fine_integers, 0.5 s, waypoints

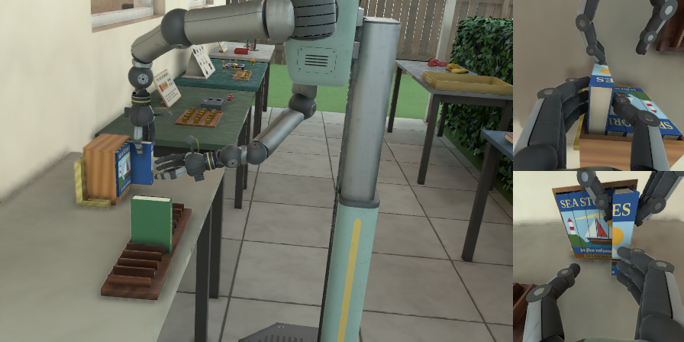R 507 -39 86, 95 20 -25, 21 -98 -1, 56, tips 0 -37 145, 23 36 147, 0 36 147, -23 36 147. L 578 -70 150, 0 -2 -100, -4 100 -2, 24, tips 0 23 145, 23 -19 147, 0 -19 147, -23 -19 147. Base. Camera 62 1460 682, 8 -93 -35, -99 -11 6
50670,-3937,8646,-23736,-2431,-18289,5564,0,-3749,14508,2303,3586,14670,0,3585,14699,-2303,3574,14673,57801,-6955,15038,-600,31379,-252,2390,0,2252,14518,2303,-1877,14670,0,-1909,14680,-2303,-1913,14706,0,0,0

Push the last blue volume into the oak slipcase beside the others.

53343,-3804,8645,-23772,-2465,-18262,5602,0,-3758,14500,2303,3577,14723,0,3602,14701,-2303,3528,14676,57968,-6810,14982,-565,31402,-284,3642,0,3065,14508,2303,-2696,14672,0,-2736,14689,-2303,-2868,14715,13,2,1
